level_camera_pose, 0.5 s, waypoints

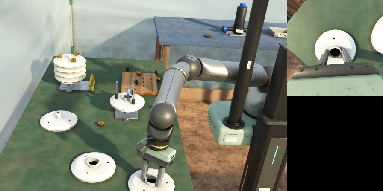R 72 743 830, -7 99 -12, -84 0 54, 43. Base. Camera 774, 3 47 88, 100 -6 0
R518686457493599488416500554043 B500500500

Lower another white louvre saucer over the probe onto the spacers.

R515670472491599489423500564033
